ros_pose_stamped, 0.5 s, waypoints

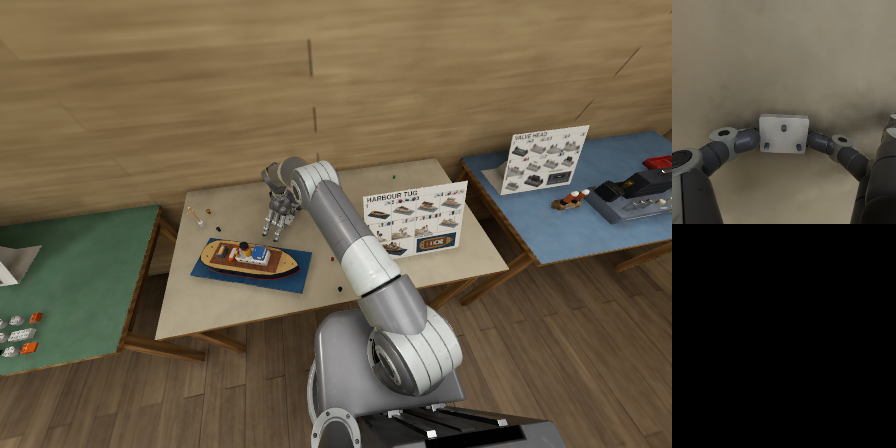R 703 301 11, 0 0 -100, -80 61 0, 52, tips 0 -39 160, 30 122 159, 0 36 163, -30 124 157. Base. Camera 12 149 925, 57 -7 -82, -12 -99 0
pose: {position: {x: 0.7032, y: 0.3012, z: 0.0107}, orientation: {x: -0.444, y: 0.896, z: 0.000, w: 0.002}}
gripper: {position: 0.0518}
thumb: {thumb_x: 0.0000, thumb_y: -0.0388, thumb_z: 0.1602}
index: {index_x: 0.0303, index_y: 0.1220, index_z: 0.1594}
middle: {middle_x: 0.0000, middle_y: 0.0363, middle_z: 0.1626}
ring: {ring_x: -0.0303, ring_y: 0.1242, ring_z: 0.1574}
base: {forward: 0.0000, left: 0.0000, turn_left: 0.000}

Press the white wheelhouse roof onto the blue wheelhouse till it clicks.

pose: {position: {x: 0.7032, y: 0.3009, z: 0.0104}, orientation: {x: -0.447, y: 0.895, z: -0.001, w: -0.001}}
gripper: {position: 0.0331}
thumb: {thumb_x: 0.0000, thumb_y: -0.0345, thumb_z: 0.1588}
index: {index_x: 0.0303, index_y: 0.1186, index_z: 0.1622}
middle: {middle_x: 0.0000, middle_y: 0.0294, middle_z: 0.1592}
ring: {ring_x: -0.0303, ring_y: 0.1173, ring_z: 0.1629}
base: {forward: -0.0002, left: 0.0000, turn_left: 0.001}
